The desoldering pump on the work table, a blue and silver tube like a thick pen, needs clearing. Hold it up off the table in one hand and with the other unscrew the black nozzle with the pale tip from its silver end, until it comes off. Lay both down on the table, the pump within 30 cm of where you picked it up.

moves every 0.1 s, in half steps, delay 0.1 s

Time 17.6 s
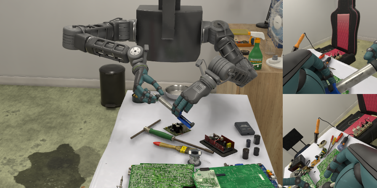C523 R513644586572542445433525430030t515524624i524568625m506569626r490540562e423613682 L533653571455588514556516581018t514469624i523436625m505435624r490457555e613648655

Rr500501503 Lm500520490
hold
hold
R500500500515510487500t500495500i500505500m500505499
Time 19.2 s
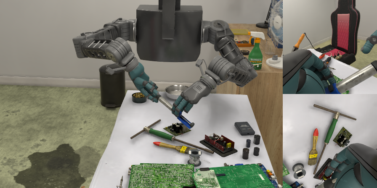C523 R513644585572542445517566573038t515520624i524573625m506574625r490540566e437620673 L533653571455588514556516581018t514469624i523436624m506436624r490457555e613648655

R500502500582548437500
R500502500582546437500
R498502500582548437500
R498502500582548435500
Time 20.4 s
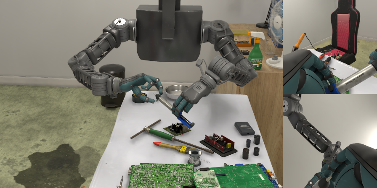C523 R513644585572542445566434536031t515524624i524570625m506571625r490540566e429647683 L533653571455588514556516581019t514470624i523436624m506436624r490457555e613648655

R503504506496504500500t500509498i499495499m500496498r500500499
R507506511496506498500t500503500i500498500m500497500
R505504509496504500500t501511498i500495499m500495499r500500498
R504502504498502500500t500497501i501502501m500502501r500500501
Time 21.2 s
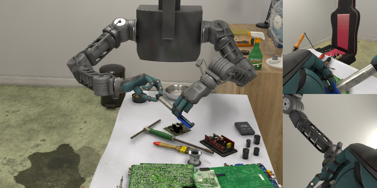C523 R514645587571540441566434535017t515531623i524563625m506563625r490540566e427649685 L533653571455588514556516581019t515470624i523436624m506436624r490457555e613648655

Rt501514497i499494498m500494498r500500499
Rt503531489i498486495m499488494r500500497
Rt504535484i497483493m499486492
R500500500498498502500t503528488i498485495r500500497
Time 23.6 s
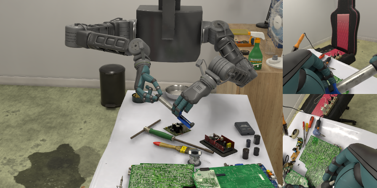C523 R514645588571540442431557455012t515533624i524560625m506561625r490543556e426611680 L533653571455588514557516581019t515470624i524436624m506436624r490457555e613648655

R496498504457476534500
R496498502470482523500t502515495i498492497m500492497
R496498502483492513500
Rt501509497i499495498m500495498r500501500
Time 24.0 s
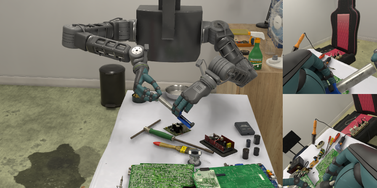C523 R513644588571540442431525432012t515533624i523560625m506560625r490543556e422612683 L533653571455588514556516581019t515470624i524436624m506436624r490457555e613648655

hold
R500500498500500500500
Rt502511497
R498500502t502513496i499494498m500494497
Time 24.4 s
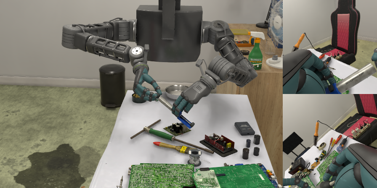C523 R513644588571540441431523432013t514533624i523560625m506560625r490544556e422612683 L533653571455588514556516581019t515470624i524436624m506436624r490457555e613648655

R489494507501496506500 L498502500500500498500
R479488514503490512500 L496506500500498498500
R466488519504484520500i499493498 L492512499498496496500
R460496523506480527500e469466535 L490520501497494494500
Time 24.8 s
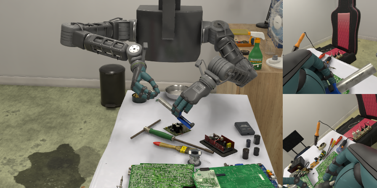C523 R510643590571544445432520429012t515533624i524560625m506560624r490544556e420611685 L533654571456589514556515582019t515470624i524436624m506436624r490457555e612648655

R458506518505478531500e475466532 L486526501497492490500
R463516511505476533500 L484530499495490490500
R468532503507476533500 L480536498495490488500
R472540498507476531500 L478542498495488486500
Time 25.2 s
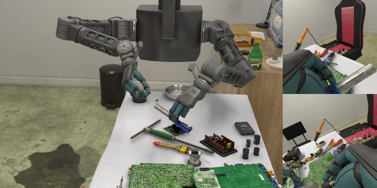C523 R502646594567562458441509420012t515533624i524560625m506560624r490544556e415605691 L530660571462592508552514584019t515470624i524436624m506436624r490457555e612649656

R476548494507476531500 L476544498493488483500
R479550490505476531500 L476542498493488483500
R479552490505478531500 L476542498493486483500
R477554490505478531500 L478542498493486485500
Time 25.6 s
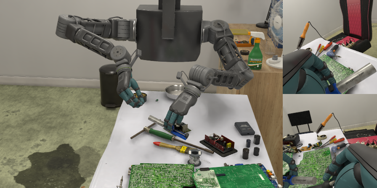C523 R497656593558577472454502411012t515533624i524560625m506560624r490544556e415603691 L526669570472596502546511588019t515470624i524436624m506436624r490457555e609651656

R479552490505478531500 L476544500493488485500e482502498
R479552490505476533500 L478544498493488485500
R481552490505476533500t502514496e522490482 L478542496493486483500
R481552490505476531500t501512496m500495498e524492480 L478542498495488486500
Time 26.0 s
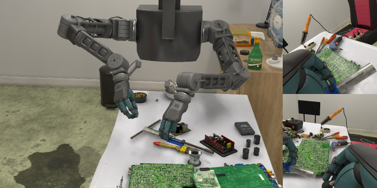C523 R492667591542589484470497405012t515533624i524560625m506560624r490544556e418602689 L522678569483598495538511592019t515470624i524436624m506436624r490457555e605652655

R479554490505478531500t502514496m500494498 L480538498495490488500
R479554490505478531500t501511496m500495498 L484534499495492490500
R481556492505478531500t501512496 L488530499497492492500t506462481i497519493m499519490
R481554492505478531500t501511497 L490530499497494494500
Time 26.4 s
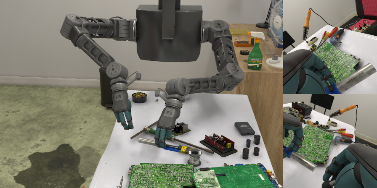C523 R487679590524597493487496401012t515533624i524560625m506561625r490544556e423602684 L518686569492599491533511594019t515470624i524436624m506436624r490457555e599653656

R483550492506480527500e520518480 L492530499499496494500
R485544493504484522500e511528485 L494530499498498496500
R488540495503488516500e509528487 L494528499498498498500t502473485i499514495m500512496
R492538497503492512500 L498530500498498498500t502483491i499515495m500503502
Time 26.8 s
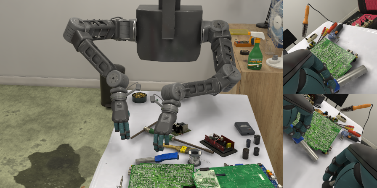C523 R483689589507600499500499400012t515533624i524560625m506561625r490544556e427605680 L516692568495599490530511595000t518448616i522442623m505453615r490457555e595654656

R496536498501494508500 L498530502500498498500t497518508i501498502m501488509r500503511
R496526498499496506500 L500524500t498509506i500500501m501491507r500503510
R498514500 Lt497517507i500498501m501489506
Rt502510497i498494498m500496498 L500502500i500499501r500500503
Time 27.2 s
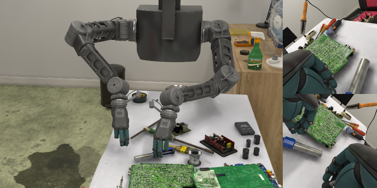C523 R481695588501600500504499400012t515533624i524560625m506561625r490544556e429609678 L516697568497599490529511595000t516457622i523442625m506445624r490460564e594656657

hold
R500500500 Lt500507500i500496500m500495500
R500508500t502511497 L500496502t500513500i500488500m500487500
R500516500 L501490506
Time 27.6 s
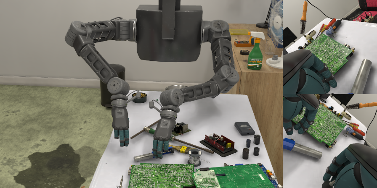C523 R482696588501600499504499400013t515533624i523560625m506560624r490544556e429609678 L516697568497599490529511595013t515467624i524439625m506439625r490460566e594656657

R500526500t501512496m500495498 L501482510
R498530500500498502500 L501478516
R498530500 L501478514
R498522500 L501484510
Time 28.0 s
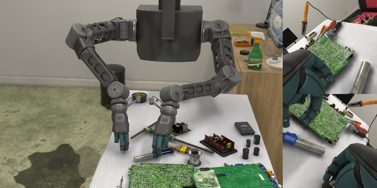C523 R481701588500600500505500400013t515533624i523560625m506561624r490544556e429612678 L516694571497599490530511595034t515477624i524429626m506429625r490460566e596656657

R500512500t502512496i499492497
Rt502513496
hold
Rt502516495i498491497m500493498 L500500502
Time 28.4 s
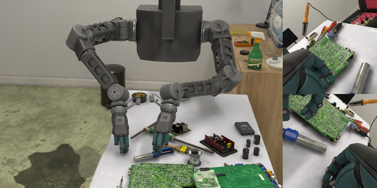C523 R481703588500600499505499400012t515533624i523560625m506560624r490544556e430613677 L516692572497599490529511595034t515478624i524429626m506429625r490460566e597656657

Rt502518494i498490496m500492497
R500502500502500500500t502516495i498492497m500493497
Rt501506498i500497499m500498499
Rt500499500i500501500m500501500
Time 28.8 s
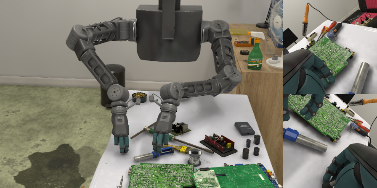C523 R481703588500600500505500400012t515533624i523560625m506560625r490544556e430613677 L516692572497599490529511595034t515478624i524429626m506429625r490460566e597656657

Rt500497500i500503500m500503500
Rt500497500i500503500m500504500
Rm500503500
Rt500498500i500502500
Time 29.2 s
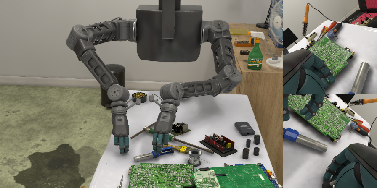C523 R481703588500600500505500400018t515531624i523562625m506564625r490544556e430613677 L516692572497599490529511595034t515478624i524429626m506429625r490460566e597656657

Rt500498500m500501500
Rt500493500i500506500m500505500r500499501
Rt500490501i500509501m500508500r500498505
Rt501490501i500510501m501509501r500497506
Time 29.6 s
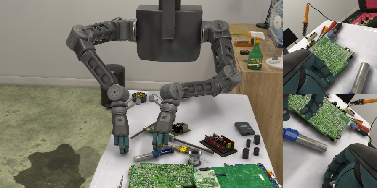C523 R481703588500600500505500400024t515527623i523566624m506567624r490543556e430613677 L516692572497599490529511595034t515478624i524429626m506429625r490460566e597656657

Rt501492501i501509501m501505501r500498507
Rm500501501r500499505 L500500500
R500492500r500500504
R500476500t500506500i500499500m500499500
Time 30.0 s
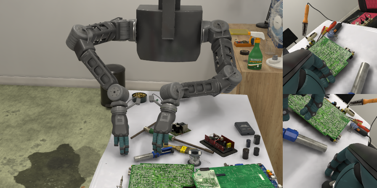C523 R481703588500600500505500400040t515518624i524574625m506572625r490540564e430613677 L516692572497599490529511595034t515478624i524429626m506429625r490460566e597656657

R494448501t501515498i499493499m500495498r500500499
R486426505t501524495i499488498m500491497r500500497
R459422512t499498500i500499500m500501500r500500501 L496500500500494500500
R432434524 L492500501500486500500
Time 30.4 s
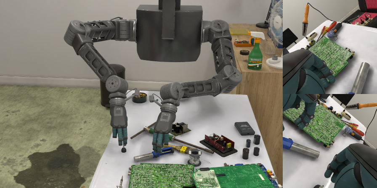C523 R479692589500600500505500400016t516535622i523567624m506566623r490540564e428608679 L516692572497599490529511595034t515478624i524429626m506429625r490460566e597656657

R411446532500500500500m500505502 L484502505500476500500
R406452536t500495501e429498570 L480504504502466500500
R404456536 L478504504502462500500
R404456536 L478504502502460498500
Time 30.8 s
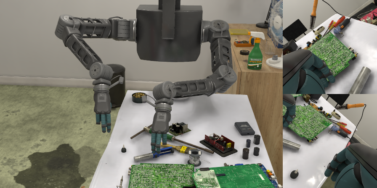C523 R461680596500600500505500400034t515522624i524571625m506571625r490540566e415604691 L513693572498600490511510599034t515478624i524429626m506429625r490460566e591656657

R411458532 L478504504502460498500
R419462529 L478502504500460498500e438474500
R440472523 L478502504500460500500e440460497
R463482515 L480502502500460500500e436454500
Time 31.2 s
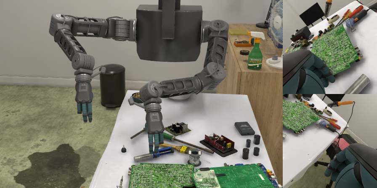C523 R444672602500600500505500400034t515522625i524571625m506571625r490540566e404605705 L509693573501600491483509598034t515478624i524429626m506429625r490460566e579652658

R483490507 L484502501502468500500e441458505
L490502501502478498500e453470508
L496500502500490500500e476486502
L498500500e494494499
